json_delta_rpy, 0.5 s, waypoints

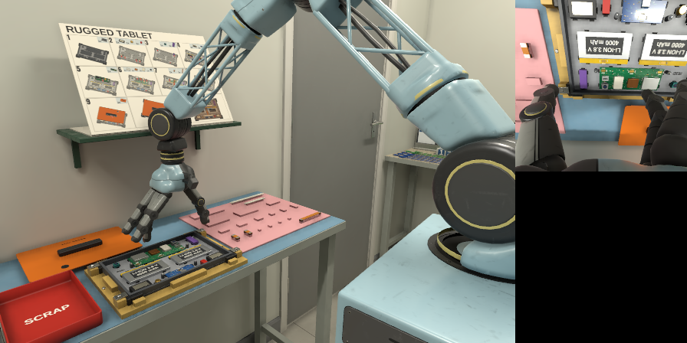R 755 73 79, 0 0 -100, 10 99 0, 151, tips 0 -89 177, 30 124 157, 0 86 179, -30 124 157. Base. Camera -9 570 461, 66 -71 -25, -73 -68 0

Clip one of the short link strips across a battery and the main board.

{"arm": {"position": {"x": -24.7, "y": -47.8, "z": 9.0}, "rotation": {"roll": 0.0, "pitch": -0.2, "yaw": -26.2}, "grip": 0.77, "thumb": {"thumb_x": 0.0, "thumb_y": 15.6, "thumb_z": -0.4}, "index": {"index_x": 0.0, "index_y": -0.3, "index_z": 0.0}, "middle": {"middle_x": 0.0, "middle_y": -20.3, "middle_z": -0.7}, "ring": {"ring_x": 0.0, "ring_y": 0.9, "ring_z": -0.2}}, "base": {"forward": 0.1, "left": 0.0, "turn_left": 0.0}}
